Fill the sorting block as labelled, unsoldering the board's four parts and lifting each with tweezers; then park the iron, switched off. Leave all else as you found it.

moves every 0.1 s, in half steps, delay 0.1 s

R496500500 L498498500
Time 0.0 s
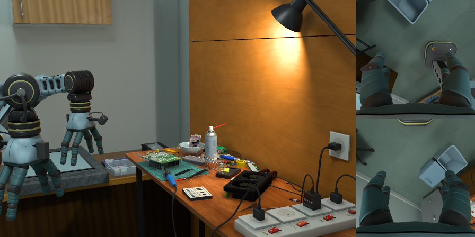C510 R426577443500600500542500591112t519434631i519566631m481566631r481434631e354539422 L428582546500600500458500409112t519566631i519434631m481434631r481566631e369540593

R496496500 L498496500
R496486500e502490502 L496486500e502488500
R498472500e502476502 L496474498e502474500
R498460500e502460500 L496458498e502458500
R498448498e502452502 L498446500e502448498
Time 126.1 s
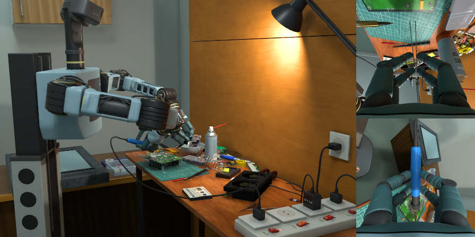C510 R464597650439555557493425565013t519486631i519515630m481515630r481485630e481551547 L508599667537582456576500565005t519509630i519488631m481493630r481509630e427540736

R526456366477472475500
R530462367477472475500
R534466367477470475500e483438438
R536470365477470473500e479440441
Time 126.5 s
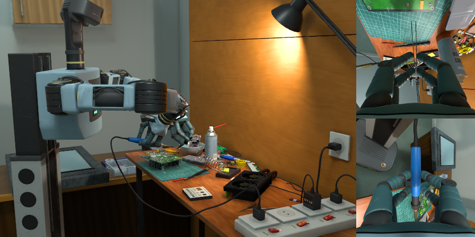C510 R468590627442571539471437572013t519486631i519515630m481515630r481485630e481538534 L508599667537582456576500565004t519509630i519489631m481493630r481509630e427540736

R536472365477470473500e475448441
R536472365479470471500e469454438
R536474365479470469500e465456440
R536476363479470469500e459460437
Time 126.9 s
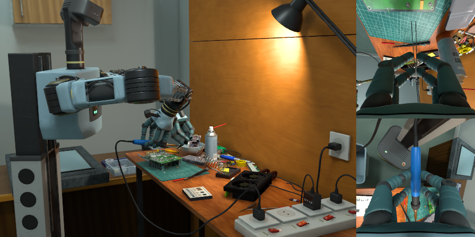C510 R475585603450584520449453572013t519486631i519515630m481515630r481485630e476528523 L508599667537582456576500565004t519509630i519489631m481493630r481509630e427540736

R538478363479472469500e455464438
R538478363481472470500
R538480363482472468500
R538480363482470468500
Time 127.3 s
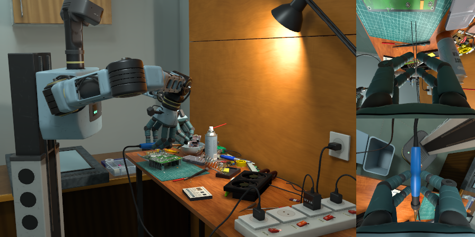C510 R482582579466594504431472566013t519486631i519515630m481515630r481485630e467522510 L508599667537582456576500565004t519509630i519489631m481493630r481509630e427540736

R538482363484472468500e435496436
R540482366484472468500e429502435
R540484366486472466500e423512437
R540484364486472466500e417522438
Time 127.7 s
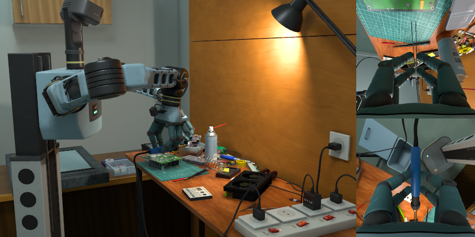C510 R490579555485599492417492555013t519486631i519515630m481515630r481485630e455521498 L508599666537582456576500565004t519509630i519489631m481493630r481509630e427540736

R540484366488474466500e414530444
R539486374490476469500e415530452
R534490385489478471500
R529492407491480475500
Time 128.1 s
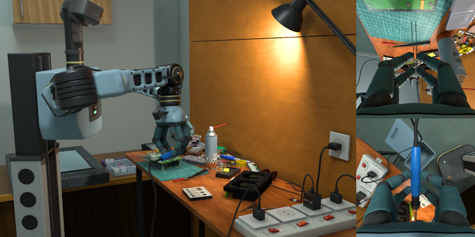C510 R497577532507599486410512541013t519486631i519515630m481515630r481485630e440526488 L508599666537582456576500565004t519509630i519489631m481493630r481509630e427540736

R522492428493484477500
R513494457494488485500
hold
R501498494
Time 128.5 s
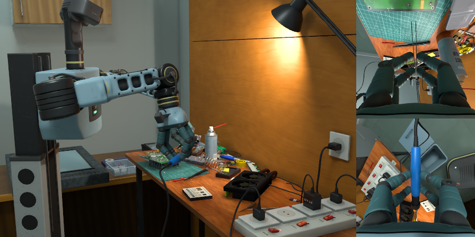C510 R501576520520597483409524532013t519486631i519515630m481515630r481485630e430531484 L508599666537582456576500565004t519509630i519489631m481493630r481509630e427540736

hold
hold
hold
hold
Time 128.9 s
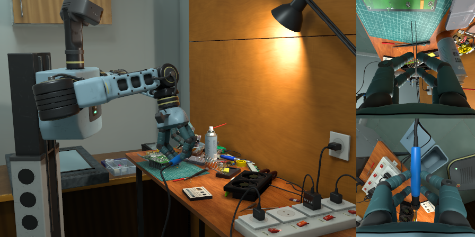C510 R501576520520596482408525532013t519486631i519515630m481515630r481485630e429531483 L508599666537582456576500565004t519509630i519489631m481493630r481509630e427540736

L498498502
hold
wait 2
L498502502
L491510509
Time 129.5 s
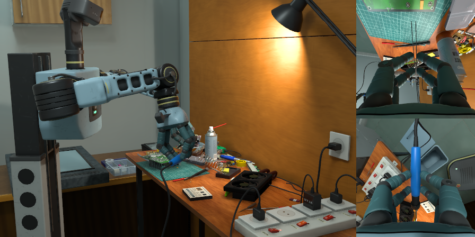C510 R501576520520596482408525532013t519486631i519515630m481515630r481485630e430531483 L508599667537582456576500565004t519509630i519489631m481493630r481509630e427540736

L486522516
L482526520
L482526520
L486516513
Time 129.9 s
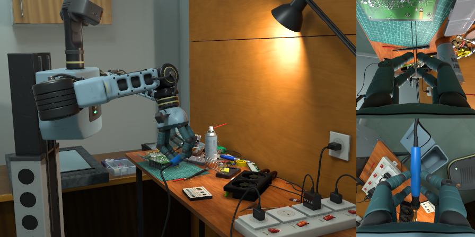C510 R501576520520596482408525532013t519486631i519515630m481515630r481485630e429531483 L506603669537582456576500565004t519509630i519489631m481493630r481509630e425540736

hold
hold
hold
L501508494
L505518489
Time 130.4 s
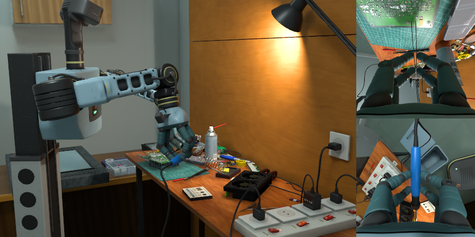C510 R501576520520596482408525532013t519486631i519515630m481515630r481485630e430531483 L505604670537582456576500565004t519509630i519489631m481493630r481509630e423540736

L508524485
L508522487
L505518489
L503516490
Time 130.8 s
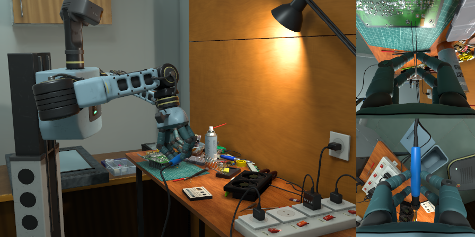C510 R501576520520596482408525532013t519486631i519515630m481515630r481485630e430531483 L506608668537582456576500565004t519509630i519489631m481493630r481509631e427541736

L503510494
hold
hold
hold
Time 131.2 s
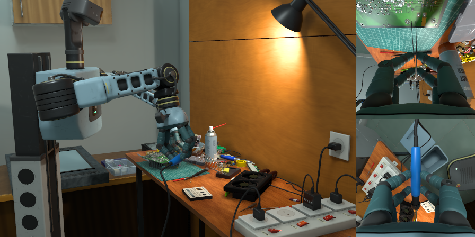C510 R501576520520596482408525532013t519486631i519515630m481515630r481485630e429531483 L507610667537582456576500565004t519509630i519489631m481493630r481509631e429542735

Lt500504500i500498500m500501500r500496499
Lt500507500i500497500m500502500r500495499
Lt500507500i500496500m500503500
Lt500502500i500498500m500505499r500494498
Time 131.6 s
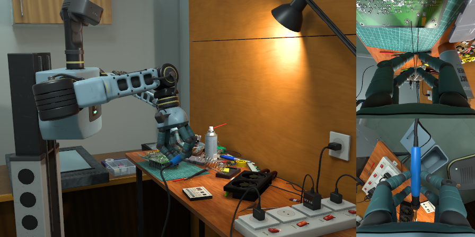C510 R501576520520596482408525532013t519486631i519515630m481515630r481485630e429531483 L507610667537582456576500565011t519514630i519487632m481491631r481509631e429542735

Lt500498500i500501500m500506498r500493498
Lm500508497r500492497
hold
hold
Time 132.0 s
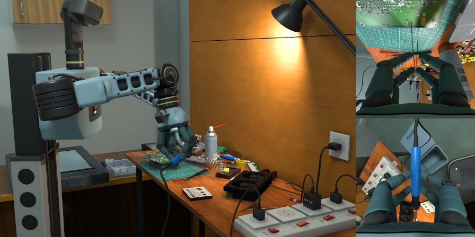C510 R501576520520596482408525532013t519486631i519515630m481515630r481485630e430531483 L507610667537582456576500565010t519513630i519487632m481492631r481508631e429542735

hold
R488500533503508510500t499523489i501460472m501461474r501539470 L498482504
R480504570506516521500 L501462508
R470506605507524529500 L521432510
R465510625506526531500e593456547 L541410509
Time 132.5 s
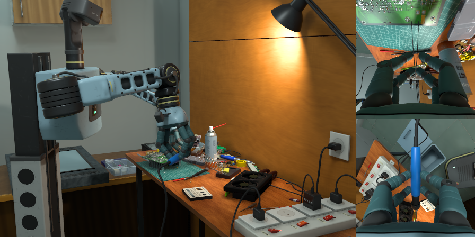C510 R500576525515598483409520536013t518486631i519515630m481515630r481485630e434529485 L507607667537582456576500565009t519513630i519487631m481492631r481508631e428542736

R462510633508526533500e596458558 L555390508
R460512634510526533500e591466563 L551392510
R458512634512526534500e587478567 L518438516
R458514634512526534500e581490568 L480500520500502500500
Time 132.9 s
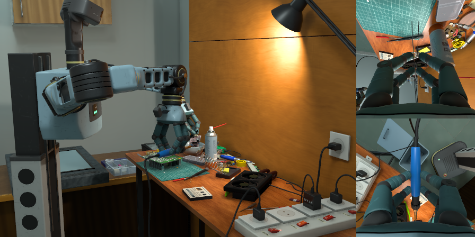C510 R494578547493599487414501550013t518486631i519515630m481515630r481485630e450522494 L516590669537582456576500565009t519513630i519487631m481492631r481508631e431539735

R458514636514526532500e576496573 L454554519
R460516636516528532500e568504572 L444578512
R460516634516528532500e562512572 L451576504
R462518633518528532500e556520571 L464560500
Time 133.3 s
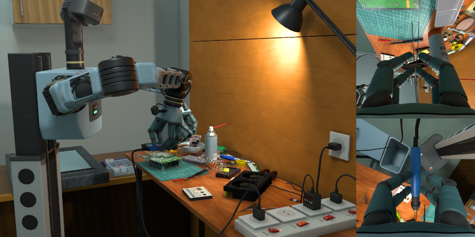C510 R486581572473596497424481562013t518486631i519515630m481515630r481485630e464521507 L511595672537582456577500564009t519513630i519487631m481492631r481508631e426540736

R462518633518528532500e552530571 L478536497
R462520633520528533500e546534570
R460520634521528531500e540540567
R460522632523528529500e535542566
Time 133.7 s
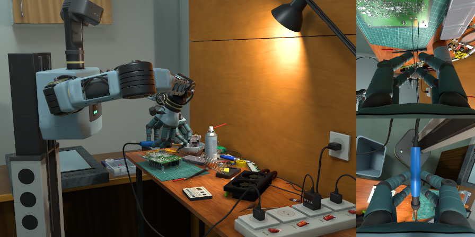C510 R480584596455589512441461571013t518486631i519515630m481515630r481485630e474525520 L506603673537582456577500564009t519513630i519487631m481492631r481508631e423540736

R460524632523530529500
R462526633523530529500
R464526633523528527500e521562565
R465530631523528525500e515562564
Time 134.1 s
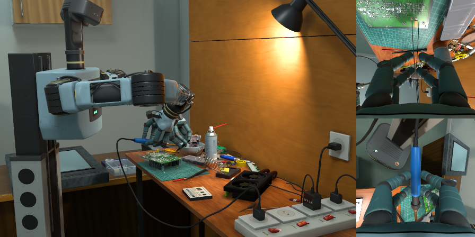C510 R473588620444577530462443573013t518486631i519515630m481515630r481485630e480533532 L506603673537582456577500564009t519513630i519487631m481492631r481508631e423540736

R467534631525528525500e508568565
R467538629525528525500e502576567
R472542620524526523500e495578564
R478546606522526519500e489578559
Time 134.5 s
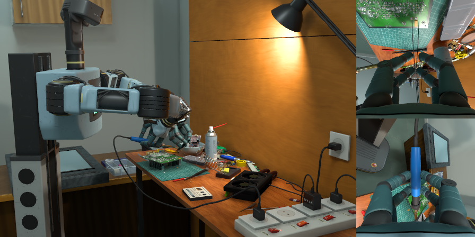C510 R468593644439562549483429569013t518486631i519515630m481515630r481485630e482544545 L506603673537582456577500564009t519513630i519487631m481492631r481508631e423540736

R488544581520522516500e485570545
R495542556517518512500
R499528528
hold
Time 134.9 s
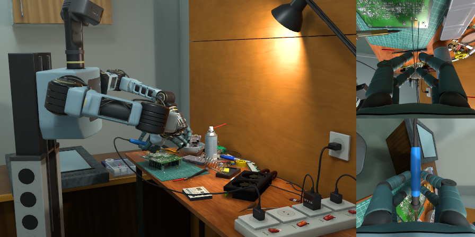C510 R465601661439548563500421561013t518486631i519515630m481515630r481485630e480557554 L506603673537582456577500564009t519513630i519487631m481492631r481508631e423540736

R498504502502504500500
hold
hold
hold
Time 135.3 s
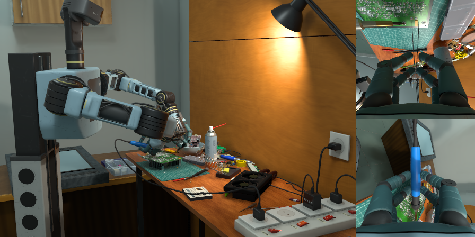C510 R465603662440546566502419559013t518486631i519515630m481515630r481485630e479559554 L506603673537582456577500564009t519513630i519487631m481492631r481508631e423540736

R504504500 L505508493500498500500
R510508503 L510520487
R511510505 L512526485
R513512506 L512524487
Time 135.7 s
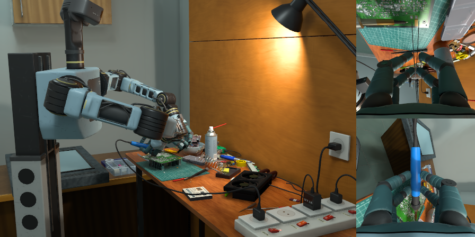C510 R466604663440546566502419559013t518486631i519515630m481515630r481485630e479560555 L507605671537582456576501565009t519513630i519487631m481492631r481508631e425540736

R509512505 L508520487
R509510505 L506518487
L503512490
hold
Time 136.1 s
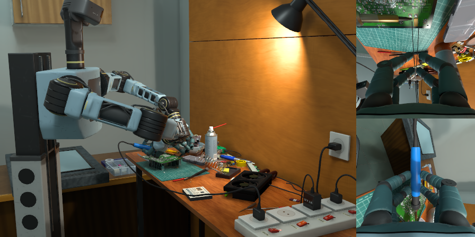C510 R469606664440546566503419559013t518486631i519515630m481515630r481485630e478561557 L509610669537582456576501565009t519513630i519487631m481492631r481508631e428542735

hold
hold
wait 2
Lt500496501i500503500m500503498r500497498
hold
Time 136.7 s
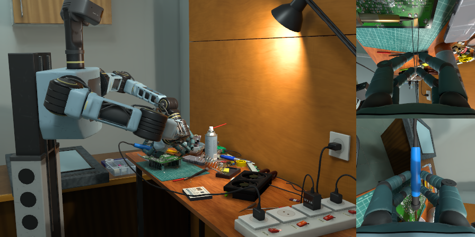C510 R469606664440546566503419559013t518486631i519515630m481515630r481485630e478561558 L509610669537582456576500565009t519513630i519487631m481492631r481508631e429542735

hold
Li500503499m500505497r500495497
Li500504499m500507497r500493497
R498500498 Lt500498499i500505498m500508496r500492496
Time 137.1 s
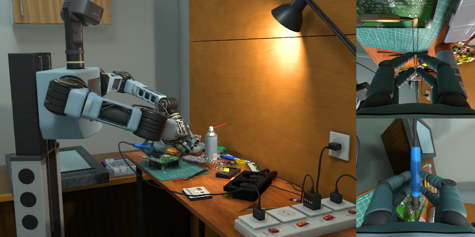C510 R469606664440546566503419559013t518486631i519515630m481515630r481485630e478561558 L509610669537582456576500565004t519510632i519489632m481492631r481508630e429542735

hold
hold
Lt500500499i500501500m500502500r500498500
Lm500503500r500496500
Lt500499500m500505500
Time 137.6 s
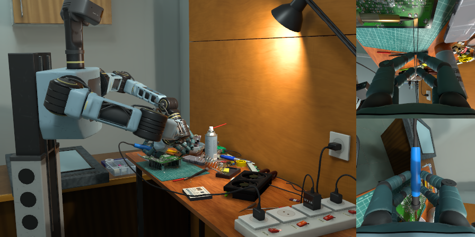C510 R469606664440546566503419559013t518486631i519515630m481515630r481485630e478561558 L509610669537582456576500565004t519510631i519490631m481492631r481509631e429542735

Li500501499m500506499r500494498
Lt500498500i500502498m500508497r500492496
Lt500497500m500507497r500492497
hold
hold
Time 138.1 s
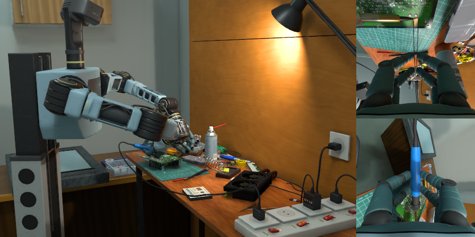C510 R469606664440546566503419559013t518486631i519515630m481515630r481485630e478561558 L509610669537582456576500565003t519510631i519490631m481492632r481508631e429542735

hold
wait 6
R498502500498500502500
R496506500
R496510500
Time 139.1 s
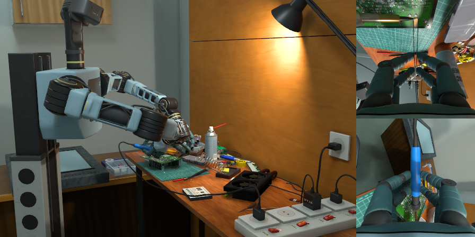C510 R469607664440546566503420559013t518486631i519515630m481515630r481485630e478561558 L509610669537582456576500565003t519509632i519490631m481492632r481508631e429542735

R496508498
R498506498
R498502498 L500500498
hold
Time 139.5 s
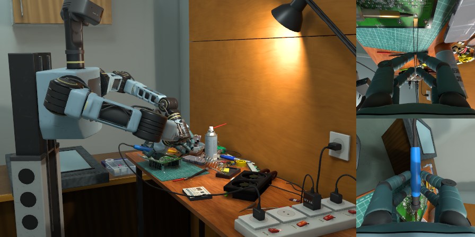C510 R469608664440546565503420560013t518486631i519515630m481516631r481485630e478562558 L509610669537582456576500565003t519509632i519490631m481492632r481508631e429542735

hold
hold
hold
hold
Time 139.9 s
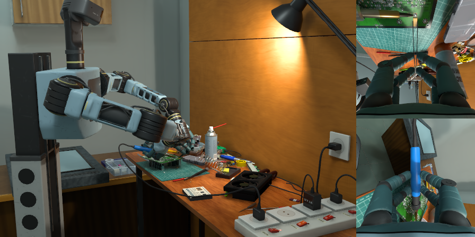C510 R469608664440547565503420560013t518486631i519515630m481516631r481485630e478562558 L510610669537582456576500565003t519509632i519489631m481492632r481508632e429542735

hold
L498500498
hold
hold
hold
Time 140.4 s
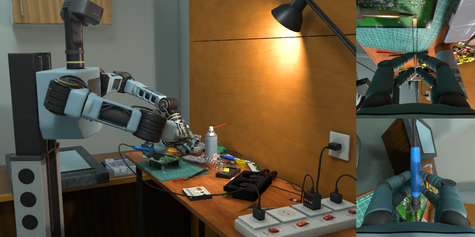C510 R469608664440547565503420560013t518486631i519515630m481516631r481485630e478562558 L510610669537582456576500565003t519509632i519489631m481492632r481508632e430542735

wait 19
Rt501524488i500461472r500538471
hold
hold
L498490496
L500480496
L500464496500500498500
R496496498 L498452498
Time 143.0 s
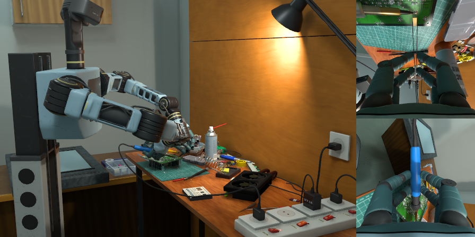C510 R469608664440547565503420560013t519486631i519515630m481516631r481485630e478562558 L510608669537582456576500565003t519509632i519489631m481492632r481508632e429542735

R485484490 L498448498
R472466481 L498452496
R471446458495494495500e519452458 L498468496
R477434435487488488500e524428452
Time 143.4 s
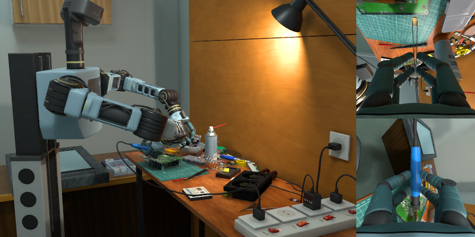C510 R466605662440547565503420560013t519486631i519515630m481515630r481485630e478561556 L510600669537582456576500565003t519509632i519489631m481492632r481508632e428541736

R495434407482480482500e521416444
R509440386478476479500e512414433
R521450372476474477500e504420432 L498498498
R526458366477472475500e498426431
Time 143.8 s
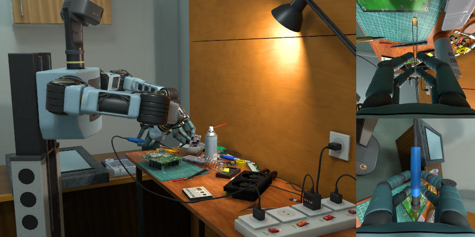C510 R466594646440560553487428568013t519486631i519515630m481515630r481485630e482547545 L510599669537582456576500565003t519509632i519489631m481492632r481508632e427540736

R528464364477472475500e490430434
R532466365477470475500e485436440
R534468365477470473500e479444437
R534470363477470473500e475446441
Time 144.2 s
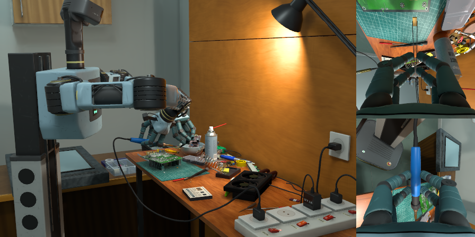C510 R471589622444575534466441573013t519486631i519515630m481515630r481485630e480535532 L510599668537582456576500565003t519509632i519489631m481492632r481508632e427540736

R534474363479472471500e469450438
R534476363479472471500e465454440
R536476363479470469500e461462439
R536478363479470469500e455468436
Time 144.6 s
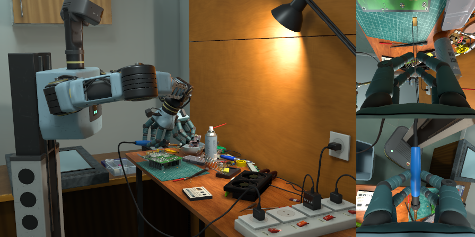C510 R477585598454587516445458572013t519486631i519515630m481515630r481485630e474526520 L510599668537582456576500565003t519509632i519489631m481492632r481508632e427540736

R536478363482470468500e449474434
R536480361482472468500e443480433
R536480361482472468500
R536482363484472468500
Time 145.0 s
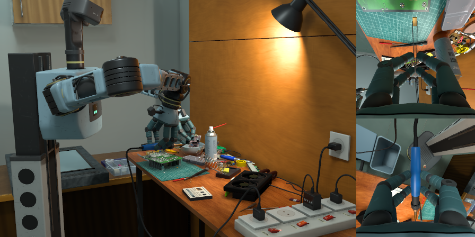C510 R484581573471596500427477564013t519486631i519515630m481515630r481485630e465521508 L510599668537582456576500565003t519509632i519489631m481492632r481508632e427540736

R538482363484472468500
R538484363486472466500
R538484362486474466500e415520438
R538486363488474466500e410526443
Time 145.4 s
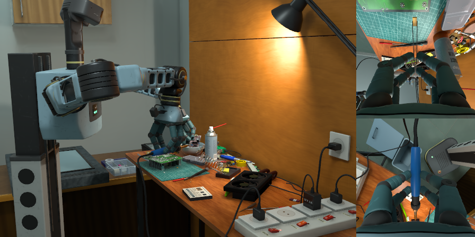C510 R491578549491599490414498552013t519486631i519515630m481515630r481485630e452523495 L510599668537582456576500565003t519509632i519489631m481492632r481508632e427540736

R535486371490476469500e411530451
R534488383489478471500
R527490405491480475500
R522494428493484477500
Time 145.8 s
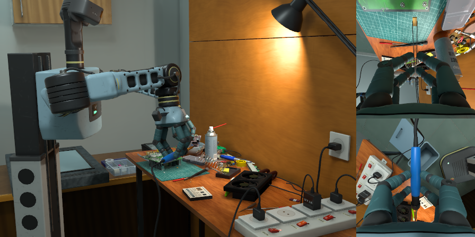C510 R498576527512598485409517539013t519486631i519515630m481515630r481485630e436528486 L510599668537582456576500565003t519509632i519489631m481492632r481508632e427540736

R513496457494490485500
hold
R501496494496498498500
hold
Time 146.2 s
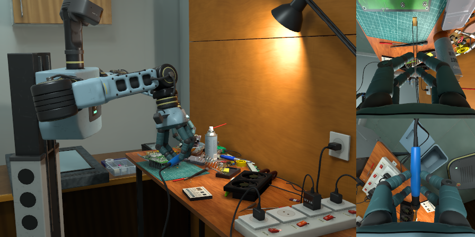C510 R501576520520596483409525533013t519486631i519515630m481515630r481485630e429532483 L510599668537582456576500565003t519509632i519489631m481492632r481508632e427540736

hold
hold
L496498496500504500500
L483500472500522500500
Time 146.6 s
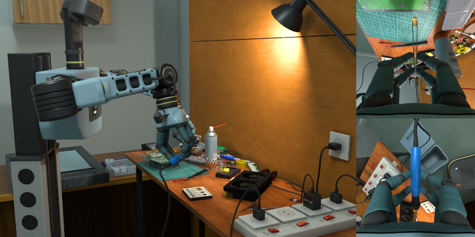C510 R501576519520596483409525532013t519486631i519515630m481515630r481485630e429532483 L510599668537582456576500565003t519509632i519489631m481492632r481508632e427540736

L470502444500546500500
L466506411500568500500
L473508390500582500500e592506474
L482508379500588500500
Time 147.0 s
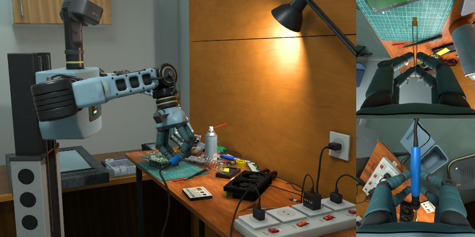C510 R501576519520596482409525532013t519486631i519515630m481515630r481485630e429532483 L505600657523582448592500540003t519509632i519489631m481492632r481508632e432541735

L490508376500590500500
L494510377500590500500
L498512377500590500500
L502512379498588500500
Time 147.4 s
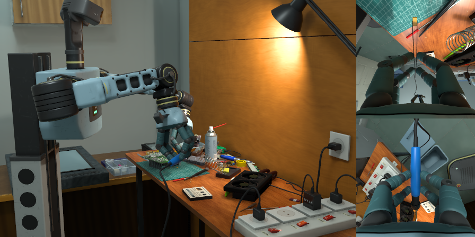C510 R501576519520596482409525532013t519486631i519515630m481515630r481485630e429532483 L503602635491582444599500485003t519509632i519489631m481492632r481508632e454544725

L506514378498588500500
L508516378498588500500
L510518376500588498500
L516522381500586498500
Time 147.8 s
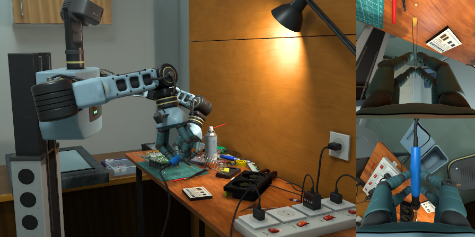C510 R501576519520596482409525532013t519486631i519515630m481515630r481485630e429532483 L504605614462581456576501436003t519509632i519489631m481492632r481508632e475548701

L519528389500582498500
L520534416498570498500
L516538446498554496500
L503536474500532496500
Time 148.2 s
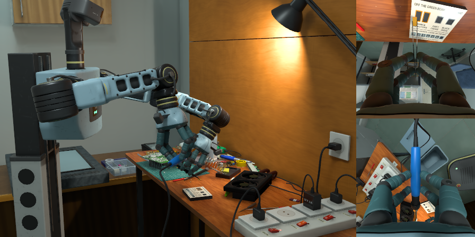C510 R501576519520596483409525533013t519486631i519515630m481515630r481485630e429532483 L507610596445581478537501407003t519509632i519489631m481492632r481508632e483551665

L493530489
L490520499
hold
L498502504
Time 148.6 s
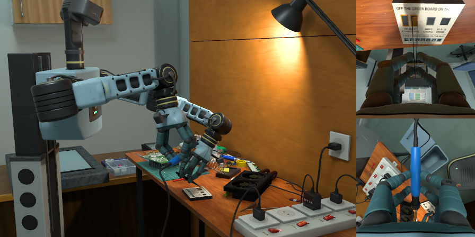C510 R501576519520596483409525532013t519486631i519515630m481515630r481485630e429532483 L506615594444581484528500404003t519509632i519489631m481492632r481508632e480554652

hold
hold
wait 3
L497498506
hold
